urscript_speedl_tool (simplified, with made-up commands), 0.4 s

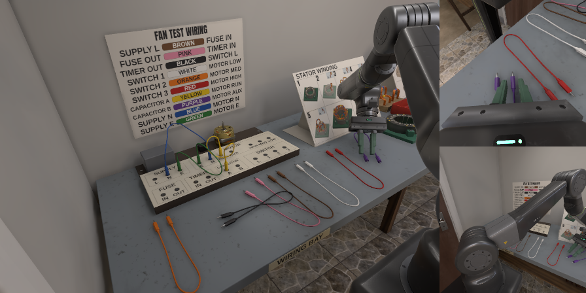R 479 484 743, -18 75 -63, -96 0 27, 24. Base. Camera 1335, -4 49 87, 100 9 0

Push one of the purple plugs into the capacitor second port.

speedl(in_tool([-0.010, 0.000, 0.028, 0.00, 0.00, 0.00]), a=5)
rq_move(200)
set_base([0.000, 0.000, 0.000])
